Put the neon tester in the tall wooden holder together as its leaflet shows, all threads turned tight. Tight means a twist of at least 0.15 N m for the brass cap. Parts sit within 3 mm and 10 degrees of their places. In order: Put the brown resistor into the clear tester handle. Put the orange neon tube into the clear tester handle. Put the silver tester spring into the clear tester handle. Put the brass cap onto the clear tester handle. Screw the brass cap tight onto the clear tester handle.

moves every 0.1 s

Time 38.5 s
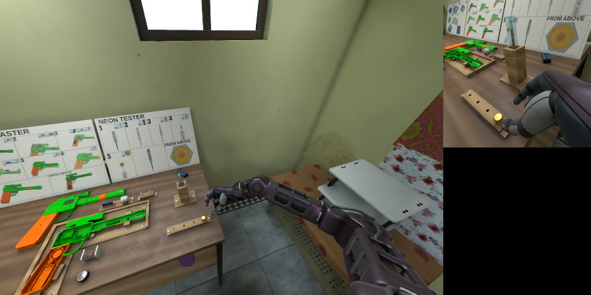C537 R490629321445569453435500576015t513520605i512559605m506537562r492534555l482533550e584599285

R492507494
R486514489501499500500
R483518486
R487516489
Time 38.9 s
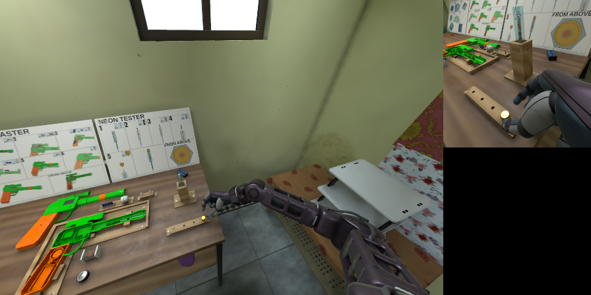C537 R486633318445570453435500576015t513520605i512559605m506537562r492534555l482533550e582602284

R492512493
R496509496
R498504499500500499500
hold
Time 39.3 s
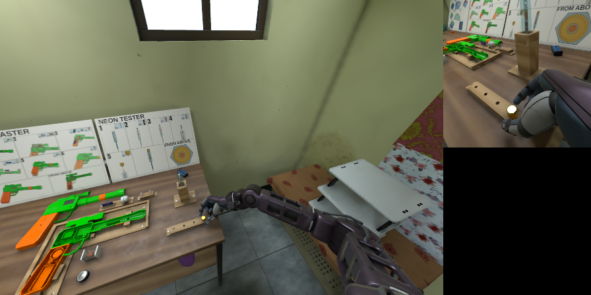C537 R484637316446570453435500576015t513520605i512559605m506537562r492534555l482533550e580604284

hold
hold
Rt500506500i500496501
hold
R499500499i500495500
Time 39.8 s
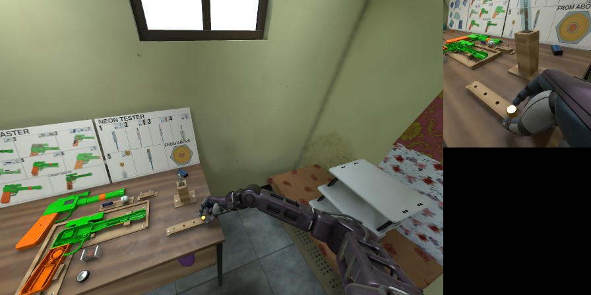C537 R484637316446570453435500576010t513524605i512557606m506537562r492534555l482533550e580604284

Rt500505500i501492500
Rt500505500i501493500
Rt500505500i501497500
Rt500505498i501493497
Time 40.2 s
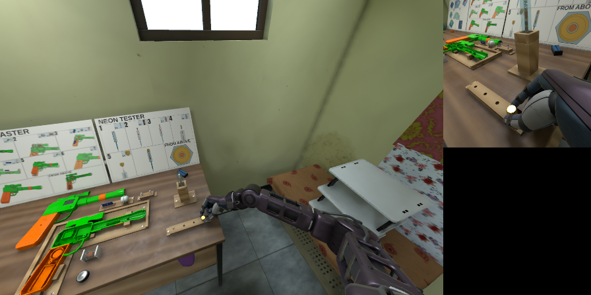C537 R484637316446570453435500576005t513527605i513553607m506537562r492534555l482533550e580604284

Rt501509497i502489496m500500497r500500498l500500498
Ri502488496l501500498
Rt501509497r500500497
Rm500500497l501501498
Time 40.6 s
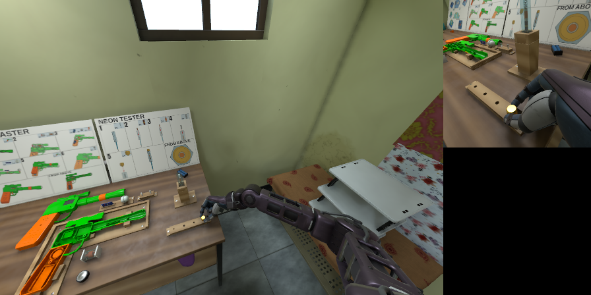C537 R484637316446570453435500576005t513527605i513553606m506537559r492534553l483533548e580604284

Rr500500498
Rm500500497r500500498l500500498
R499499499
R499495499m500500497r500500498l500500498
R499489499
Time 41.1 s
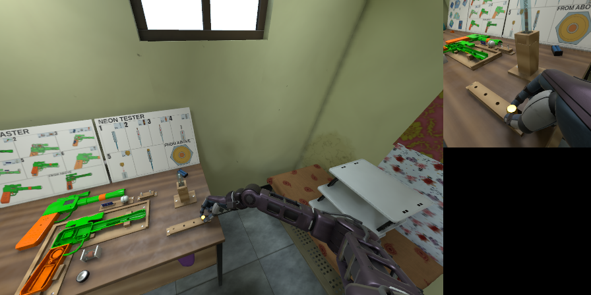C537 R484636316446570453435500576004t513528605i514552606m506537555r492534550l482533545e580604284

R499476499t500509497i501490497m500500498r500500498l500500498e505488506
R498463499e505483510
R496452499m500501498r499501498l500501499
R494446500
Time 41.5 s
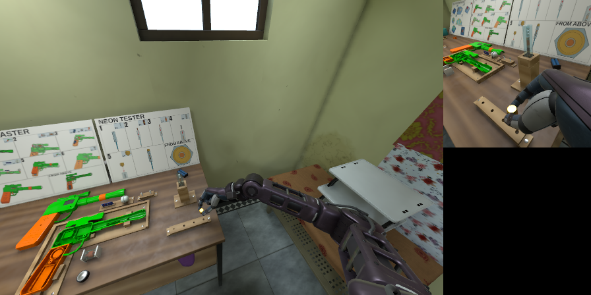C537 R483622316446570453435500576004t513528604i513552606m506538553r492534548l482534544e582599287

R492444503
R490444507
R487447514
R484451521
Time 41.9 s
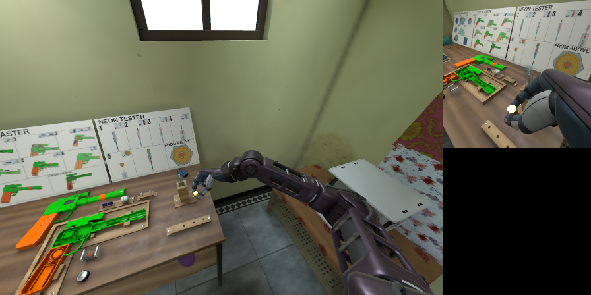C537 R480601320446570453435500576004t513528604i513552606m506538552r491534548l482534543e578591295

R480463531
R476475540
R475489544
R477498541
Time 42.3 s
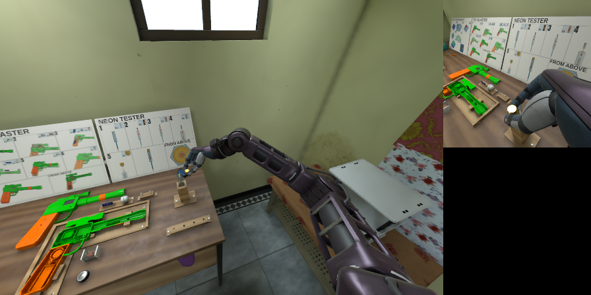C537 R471592334446570453434501575004t513528604i513552606m506538552r491534548l482534543e566585304

R482503533
R487503523
R493502512
R497501504
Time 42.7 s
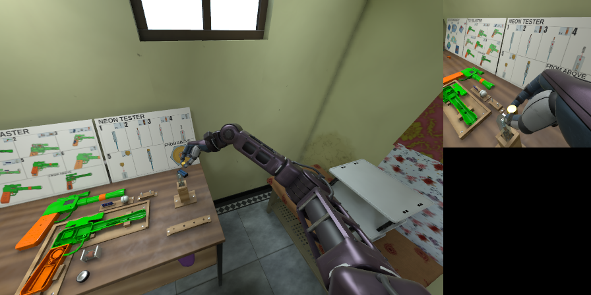C537 R467593343446570453434501576004t513528604i513552606m506538552r491534548l482534543e557584307

hold
hold
R493504493
R487507488
R485509487e497504499
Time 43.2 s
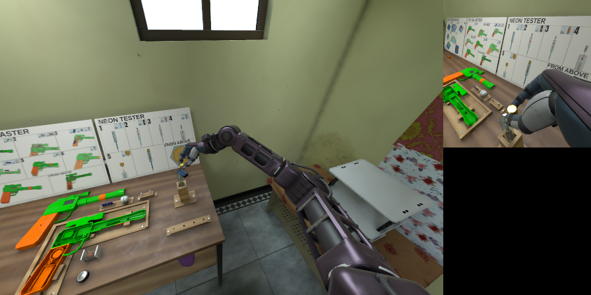C537 R465595341446570453435500576004t513528604i513552606m506538552r491534548l482534543e556585307

R489509491e498503499
R494508495
R498507497
R499504498
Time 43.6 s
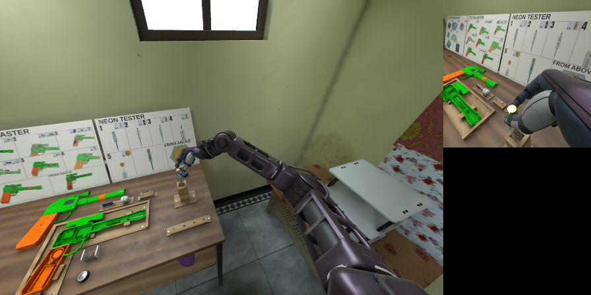C537 R462598339446570453435500576004t513528604i513552606m506538552r491534548l482534543e555587306

R499502499
R499501499
hold
hold
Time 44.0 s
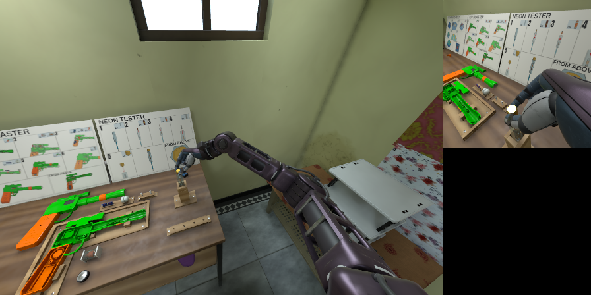C537 R462599339446570453435500576004t513528604i513551606m506538552r491534548l482534543e555587306

hold
R500502498500516499500
R501502496500531499500
R502502493500541500500
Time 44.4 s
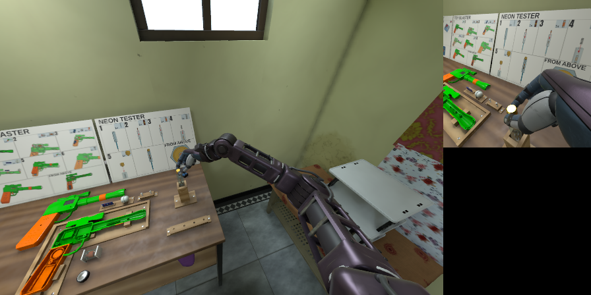C537 R462599339439570463449501586004t513527604i513551605m506538552r491534548l482534543e559587305

R501501493500542500500
R499502494500543500500
R498501495501541501500
R498500496501529501500e480511500
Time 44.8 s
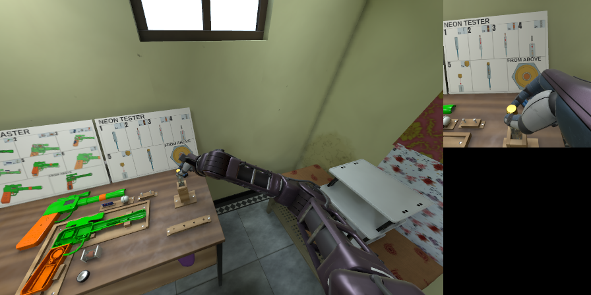C537 R463599338429570500500500600004t513528604i513551605m506538552r491534548l482534543e556593303

hold
Rt502509497i501491497r500501499l500501499
hold
hold
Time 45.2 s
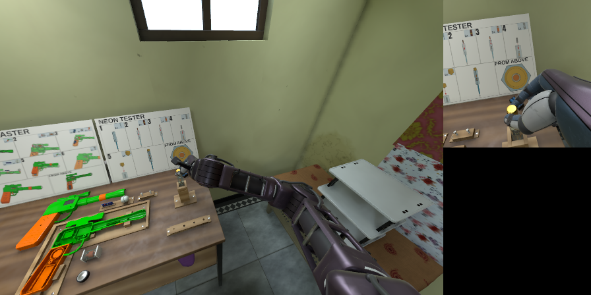C537 R463599338429569509513500599004t513528604i513551605m506538552r491535547l482535543e554594304

Rt501505499i501496499
Rt499500500i500500501r500499501l500499501
Rt500498500i500502500
Rt500496500i500503500
hold
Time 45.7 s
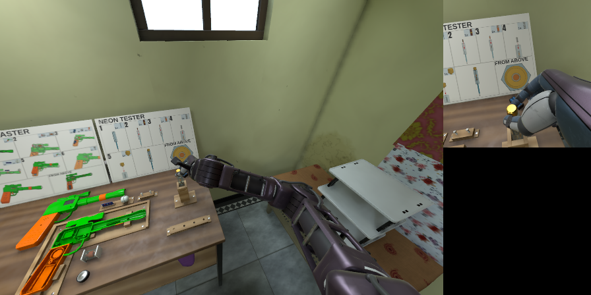C537 R463599338429570509513500599009t513525604i513554606m506538552r492534548l481534544e554594304

Rt500498500
Rm500499504r500500502l501499503
Rm500498506r500501504
R498500500500488496500i499500499m500499506r500500504e509486505
R497500503501467488500m500498504l501499502
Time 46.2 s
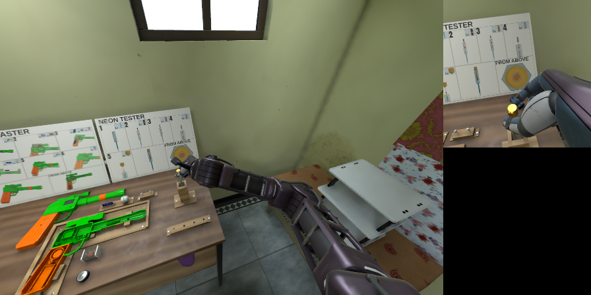C537 R462599338429571506509500600009t513523604i513555606m506536558r492535551l482533546e554593304

R497498505503450482500m500499503r500500502l500499502
R496496505505443482500m499500502r500500502l500499502
R495494503508442484500
R494494502512442486500m500501501r500500502l500500501
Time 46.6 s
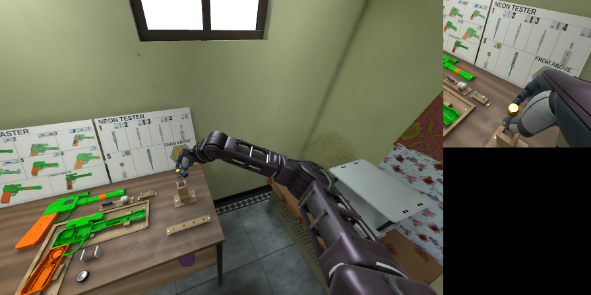C537 R462599338457585471444500583009t513523604i513555605m505536560r492534554l482532549e555578309

R494495500515441488500m500501501l500500501e465478510
R495497498518440491500e459480509
R496498496519439494500m500501501l500501501e459474507
R497498495520440497500e463467504
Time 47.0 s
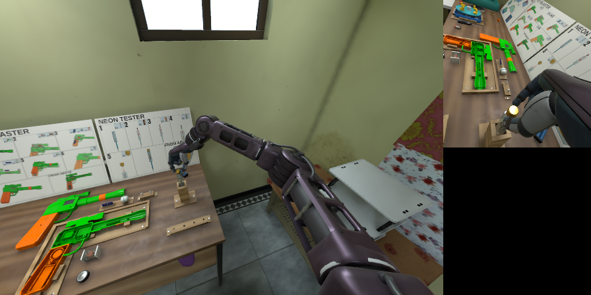C537 R462599338493596471402499520010t513523604i512555605m505536561r492534555l482532550e542570312

R498498496521439501500m500500501e465463501
R499498496521439506500e466469500
R499498497517447507500
R499499498510468505500e483482496
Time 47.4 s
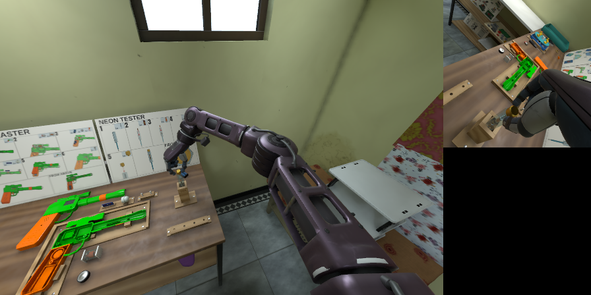C537 R462599338502600496416499446010t513523604i512555605m505536562r492534555l482533550e529559313

hold
hold
R500499499
Rt499503500i500498500
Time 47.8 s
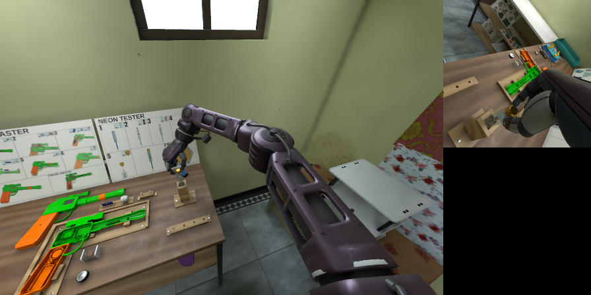C537 R461598338500600500422500437010t513523604i512555605m505536562r492534555l482533550e527555312

R500499498t499504500i500496500
R501499498501501500500t500504500
R502499499501514500500t500504500i500496500e520492502
R502500500501531500500t500501500i500498500
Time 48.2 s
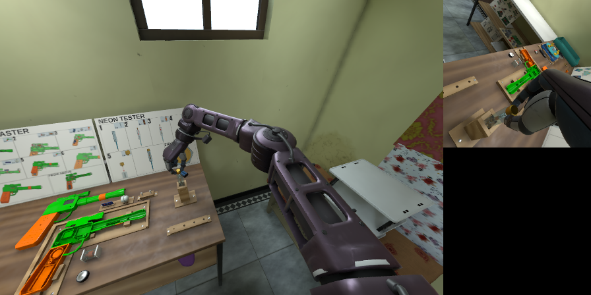C537 R462598338500600501419500441005t512526605i513553605m505536562r492534555l482533550e530554312

R502500499500544500500t501507498i501493498m500500499r500500499l501500499
R501500498500548500500t502513495i502487495m500500497r500500498l501500498
R500499498500549501500t503516494i503485494e526465494
R499499498500548501500i503484494m500500497r500500498l500500498
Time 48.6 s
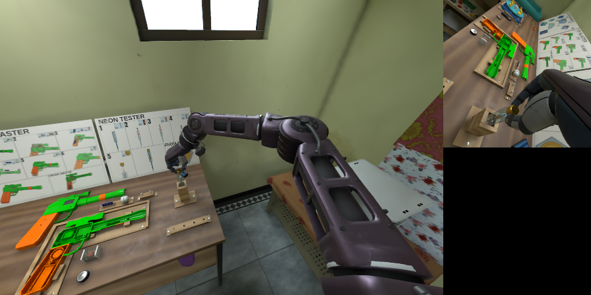C537 R462598338501600501400501496003t512528604i513552605m505537560r492534553l482533548e543546312

R499499498500547501500m500500497r500500498l500500498
R499499498500544501500r500500498
R500499498501541500500m500500497r500500498l501500498e475451481
R500499498501540500500e478471487
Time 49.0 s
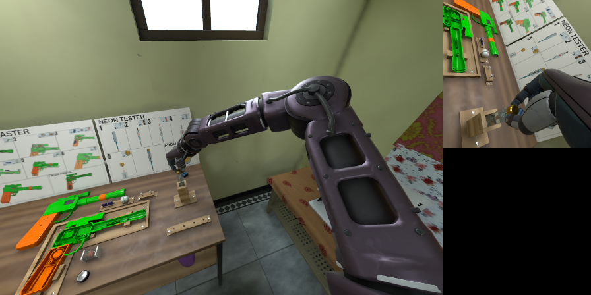C537 R462599338500600500414500552003t512528604i514552605m506537557r492534551l482533546e539527306

R499499498501541500500m500500497r500500498l500500498e485493496
R499499499501544501500e489511505
R499499499501547500500e486521509
R498499499500549500500t504515495m500501499r500501498l500501499
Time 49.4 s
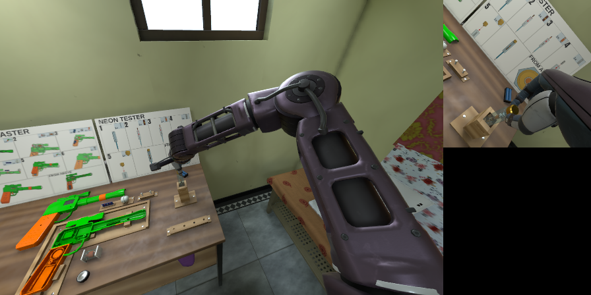C537 R462599338500600500455500589003t512528604i514552605m506537554r492534549l482533545e534528306

R498499498500549500500e464503496
R498499498501549500500
R499498499501546500500e463507495
R499499499500531500500m500500499r499501499l500501499
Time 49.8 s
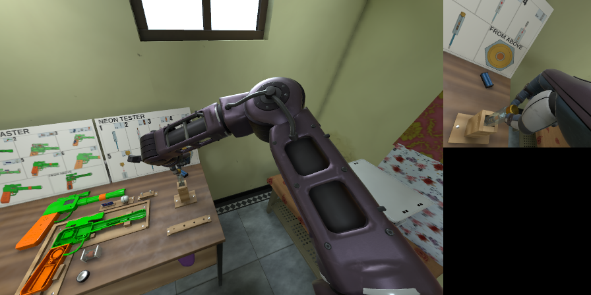C537 R462598338500600501517499599003t513528604i514551605m506538553r492535548l482534544e521529305

R500499499500514499500
hold
hold
R499500499500500500500
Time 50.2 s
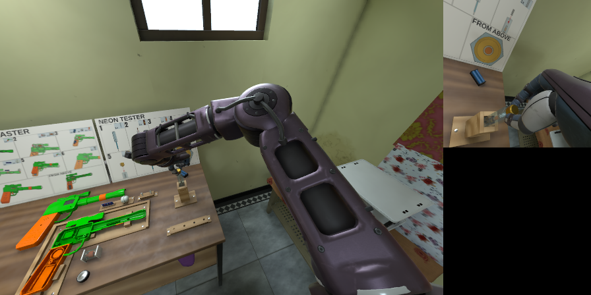C537 R462598338500600501529499596003t513528604i514551605m506538552r491536547l482535543e518531305

hold
Rt502508498i501492498
Rt501500500i500500501
Rt500498500i500502500
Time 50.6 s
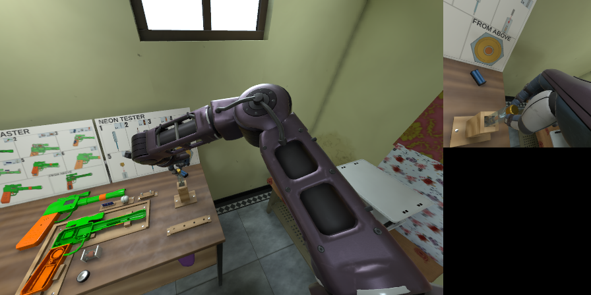C537 R462598338500600501529499596005t513527604i514553606m506538552r491536547l482535543e518531305

Rt500498500i500502500
Ri500501499
R500499499
R500499499500488500500e508493499
R500499499500465500500
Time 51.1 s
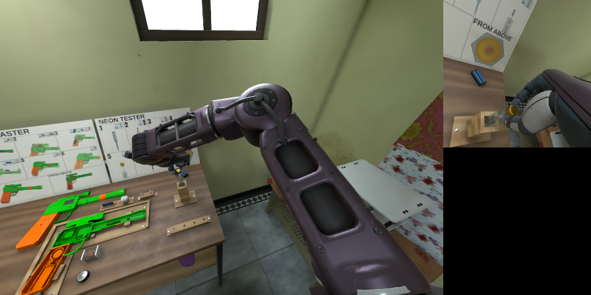C537 R462598338500600500525500597007t512526604i514554605m506538552r491536547l482535543e519530305

R500500499500445500500
R501500499499436500500t500499500m500500501r500500501l500500501
R501500499499438500500t500498500i499501500m500499505l500499503e548509508
R500499499500442500500m500499506r501497503
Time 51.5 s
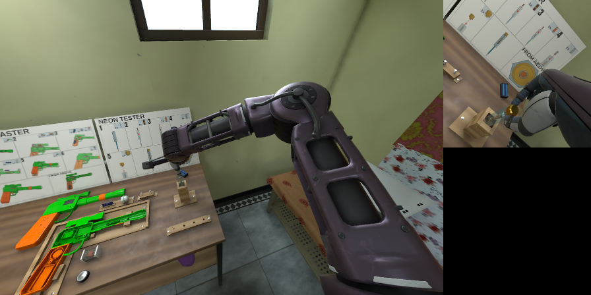C537 R462598338501600500453501588008t512525604i514554605m506537554r491536548l481535544e536531308

R499499499500446501500r500499505l500500502
R499499499500449501500m500500504r500500503l501499502
R500499500500451501500m500499503r500499503l501499502e516530508
R499499500500452501500m500500502r500500502
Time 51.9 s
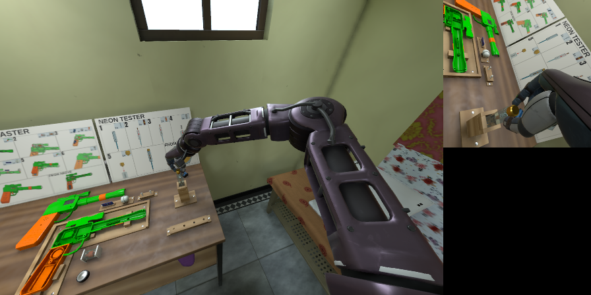C537 R462598338501600500408501539009t512524604i513555605m506536560r492534552l482534547e545539310

R499500500500449500500t500499500m500500502l500500501
R499500499500445500500r500500502l500500501
R499500499500440500500r500500502l500500501e462530504
R499500498499440500500l500500501e446510499
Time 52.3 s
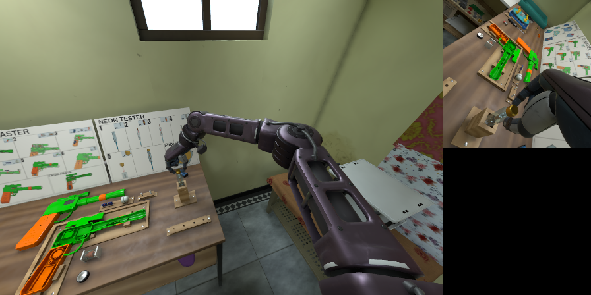C537 R462598338501600501404501471010t512523604i513555605m506536562r492534555l482533548e539554313

R498499497500456500500l500500501
R498498498500479500500
hold
hold
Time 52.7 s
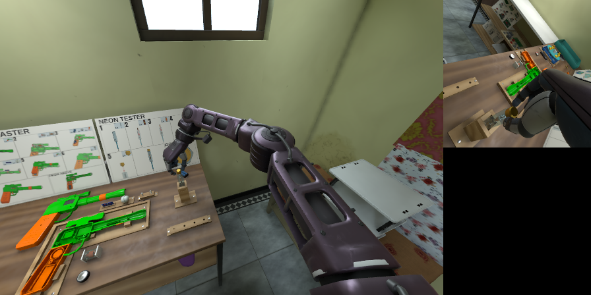C537 R462598338500600500423500436010t512523604i513555605m506536562r492534555l482533549e528554312

hold
R499501499t500504500i500497500l501499501
R500501499501503499500
R501501500501518499500t500504500i500496500
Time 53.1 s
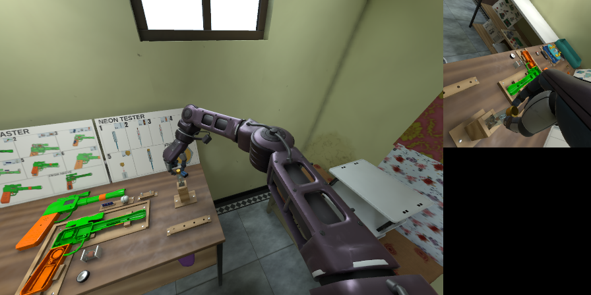C537 R462599338501600500422500437006t512525604i513553605m506536562r492534555l482533550e528554312

R501500500501534500500t500504500i500496500e537486502
R501500499501545501500t501501500i500498500
R501500498501548501500t501507498i501493498m500501499r500500499l500501499
R500500499501549501500t502513495i502487495m500500497r500500497l500500498
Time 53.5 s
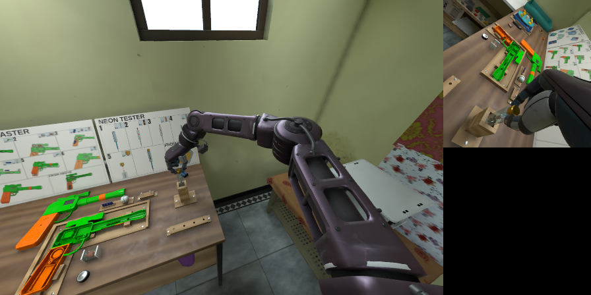C537 R462599338501600501402501483004t512527604i513552606m506536562r492534555l482533550e541548312

R499499499501549501500t502515495i503485494e508451488
R499499499501546501500t502515495i503484494m500500497l501500498
R499499498501543501500m500500497r500500498l501500498e471434475
R500499499500540501500r500500498e462443473
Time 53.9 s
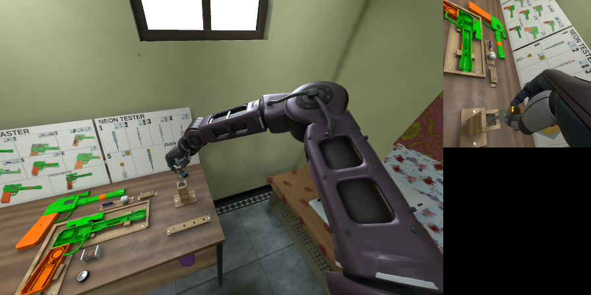C537 R462599338501600501409500542002t512529604i515551605m506536558r492534552l483533547e539528307

R501499499500539501500t502512496i500487495m500500497r500500498l500500498e466461477
R500499499500539500500t502505499i499493498r500500498l500500498e479485489
R500499499500543500500t503506499m500500498r500500498e489505501
R500499500501546501500t503508498i502490497m500501498r500500498l500501498e491517509
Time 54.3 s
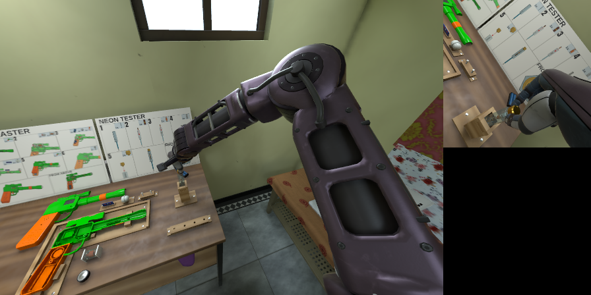C537 R462599338501600500441500581003t512528604i513552605m506536555r492533550l482533545e530519301

R500499500501549501500t502510497i502488496r500501498e488525512
R499499499501549501500t501511496i502486495e480524509
R499499499500549500500t501513495i502485495l500501499
R500499499501545500500t501515494i502484494r500501499e469518501
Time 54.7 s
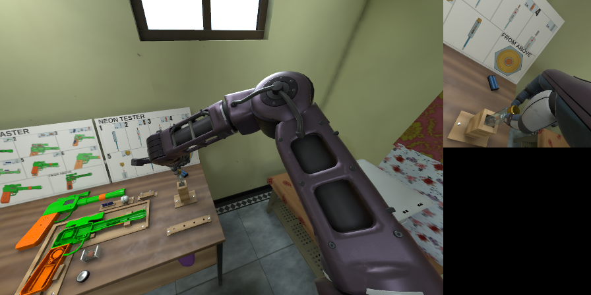C537 R462599338500600500502500600004t513528604i513551605m506537553r492534548l482534544e523527304

R500499499501530500500
R501499499501514500500t501513496i502487496m500500499l500501499
R501499499t501508498i501492498r499501499
Rt501506498i501494498
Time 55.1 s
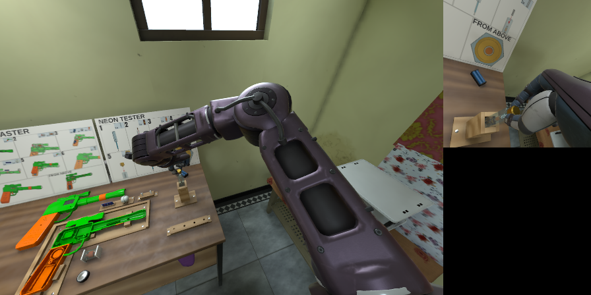C537 R462599338500600501529499596004t513527604i513551605m506537552r492535547l482535542e518531304

Rt501507498i501493497m500500501r500501500l500500501
Rt500504499i500496499m500500501
Rt500501500i500500501m500500499r500499500l500499500
Rt500498500i500502500m500500499r500499500l500500499
Rt500497500i500503500
hold
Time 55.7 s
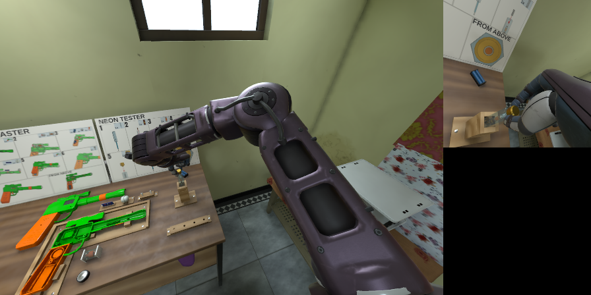C537 R462599338500600501528499596007t513525604i513553605m506537552r492535547l481535542e518530305

hold
Ri500501500m500499505r500500502l500500501
Rm499500506r500499505l500499503
R499499499500487500500m499500506l501498506
